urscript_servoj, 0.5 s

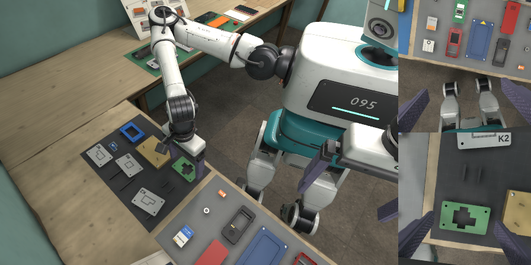R joints 23 100 -32 133 -89 78 -122, 292 -383 41, 0 0 -100, -34 -94 0, 106. L joints 121 9 -85 87 121 -100 82, 373 -17 286, 0 0 -100, 0 -100 0, 128. Torso joints 317. Base. Camera 618 -199 681, -57 -24 -78, -38 92 0
servoj([0.4043, 1.7383, -0.5631, 2.3146, -1.5583, 1.3535, -2.1343]) # right
rq_move(44) # right
servoj([2.1152, 0.1612, -1.4908, 1.5186, 2.1059, -1.7492, 1.4287]) # left
rq_move(0) # left
set_torso([0.317])
set_base([0.000, 0.000, 0.0000])

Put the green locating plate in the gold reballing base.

servoj([0.3836, 1.7199, -0.5807, 2.3066, -1.5949, 1.3347, -2.1207]) # right
set_base([0.000, 0.000, -0.0001])
